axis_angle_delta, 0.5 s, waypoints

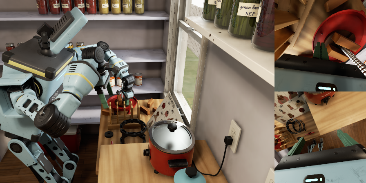R 443 -234 490, 26 0 -97, 0 -100 0, 110. L 449 404 98, -7 13 -99, -50 85 15, 2. Base. Camera 638 -1146 1004, -6 89 -46, 100 8 1

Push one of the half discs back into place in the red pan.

right position: 0.0 0.0 0.0; rotation: -0.39 -0.92 0.05 0.8
left position: -0.2 0.0 -0.7; rotation: -0.65 -0.55 0.52 0.1; gripper: 0.6
base: 0.0 0.0 0.0
